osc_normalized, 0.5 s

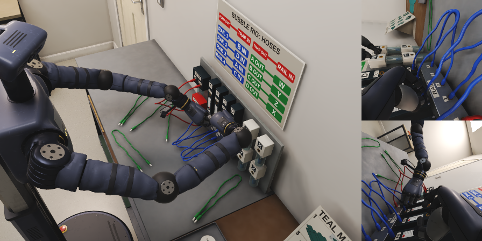R 689 -124 236, 40 46 -79, -32 88 34, 12, tips 17 28 106, 17 66 108, 6 44 74, -10 41 66, -22 39 60. L 716 8 123, 73 0 -68, 0 100 0, 0, tips 16 -37 124, 17 -54 125, 6 -44 67, -10 -42 60, -22 -41 54. Base. Camera 170 -858 1157, 30 64 -71, 90 -43 0

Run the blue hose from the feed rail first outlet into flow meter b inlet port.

[0.000, 0.000, 0.000, 0.000, 0.000, 0.000, 0.75, 0.000, 0.000, 0.000, 0.000, 0.000, 0.000, 0.000, 0.000, 0.000, 0.000, 0.000, 0.000, 0.000, 0.000, 0.000, 0.033, 0.009, 0.000, 0.000, 0.000, 0.000, 1.00, 0.018, -0.122, -0.085, 0.028, 0.114, -0.097, 0.000, -0.003, -0.014, -0.006, -0.006, -0.013, -0.002, -0.007, -0.017, -0.002, 0.000, 0.000]
